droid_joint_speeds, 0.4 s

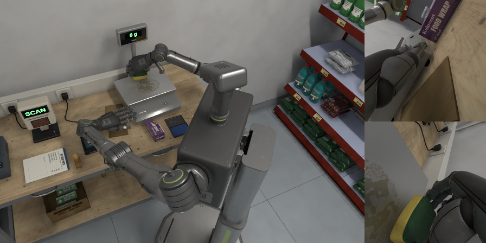R joints 16 54 106 47 -69 -34, 650 -548 1055, 33 -44 -84, 76 64 -4, 77, tips 18 8 148, 25 104 149, 5 102 149, -15 96 145, -33 99 130. L joints 59 -14 24 62 -80 -128, 641 -221 908, 13 -52 -84, 68 66 -31, 37, tips 66 -123 89, 32 -172 114, 5 -184 120, -21 -174 115, -47 -146 102. Torso joints 851. Camera -30 691 2230, 19 -63 -76, -94 -35 5

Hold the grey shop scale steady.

[-0.01, -0.02, -0.01, -0.02, 0.01, -0.02, 0.46, 0.000, 0.000, 0.000, 0.000, 0.000, 0.000, 0.000, 0.000, 0.000, 0.000, 0.000, 0.000, 0.000, 0.000, 0.000, 0.01, 0.00, -0.03, 0.01, 0.01, -0.02, 0.70, 0.000, 0.000, 0.000, 0.001, -0.002, -0.003, 0.002, 0.004, 0.002, 0.000, 0.003, 0.002, 0.000, 0.000, 0.000, 0.000]
